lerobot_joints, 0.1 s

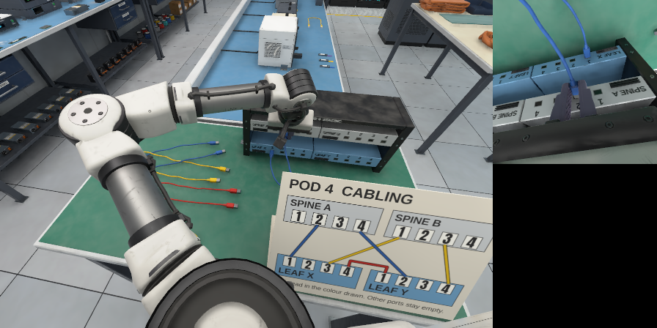R joints -35 102 85 119 -80 -78 -68, 700 -217 155, 39 -14 -91, 34 94 0, 13. Torso joints 684. Base. Head -10 50. Camera 245 -13 591, 63 -11 -76, -18 -98 0
{"j1.pos": -34.5, "j2.pos": 101.9, "j3.pos": 85.3, "j4.pos": 119.5, "j5.pos": -80.1, "j6.pos": -78.4, "j7.pos": -67.8, "grip.pos": 12, "t1.pos": 683.6, "forward.pos": 0.0, "left.pos": 0.0, "turn_left.pos": 0.0, "pan.pos": -10.1, "tilt.pos": 50.0}

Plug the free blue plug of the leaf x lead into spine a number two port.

{"j1.pos": -34.5, "j2.pos": 101.8, "j3.pos": 85.4, "j4.pos": 119.2, "j5.pos": -79.5, "j6.pos": -78.0, "j7.pos": -67.7, "grip.pos": 0, "t1.pos": 683.6, "forward.pos": 0.2, "left.pos": -0.1, "turn_left.pos": 0.0, "pan.pos": -10.2, "tilt.pos": 50.0}
